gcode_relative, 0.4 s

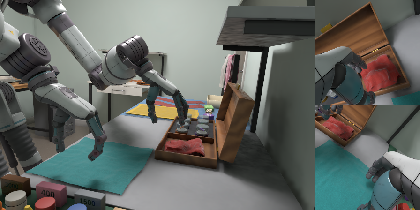R 433 -330 856, 0 1 -100, 99 -15 0, 75, tips 21 11 153, 30 105 155, 6 106 155. L 643 -112 887, 0 0 -100, -100 -2 0, 73, tips 22 -32 153, 29 -125 154, 6 -125 154. Camera 648 -844 1096, -3 98 -22, 100 5 6

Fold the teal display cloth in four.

T1 G91 G1 X0.0 Y0.1 Z0.0
T2 G91 G1 X-14.9 Y5.5 Z9.9 A-0.1 B-0.2 C-6.6 S73.0
